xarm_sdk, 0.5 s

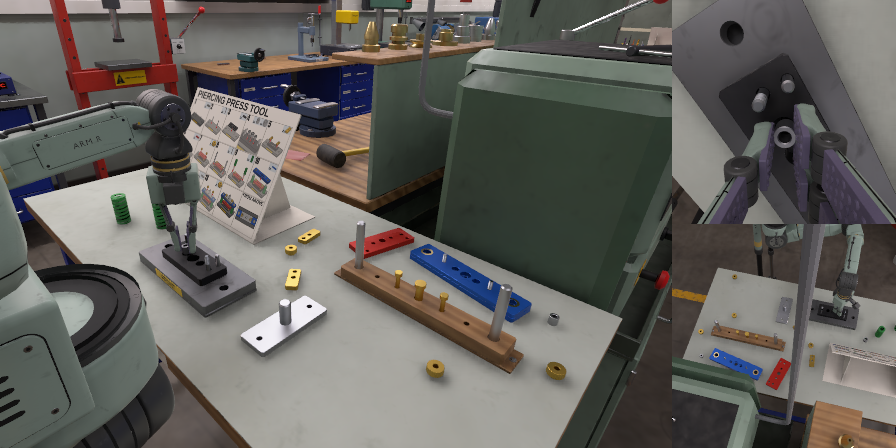R 513 378 70, 0 1 -100, 86 -50 -1, 13. Base. Camera 198 -308 485, 65 60 -47, 68 -73 2
arm.set_servo_cartesian([512.8, 377.9, 69.7, -179.6, -0.7, 59.8])
arm.set_gripper_position(92)
base.move(0.0, 0.0, 0.0)

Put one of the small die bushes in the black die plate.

arm.set_servo_cartesian([513.4, 378.7, 60.0, -179.3, -0.6, 59.9])
arm.set_gripper_position(0)
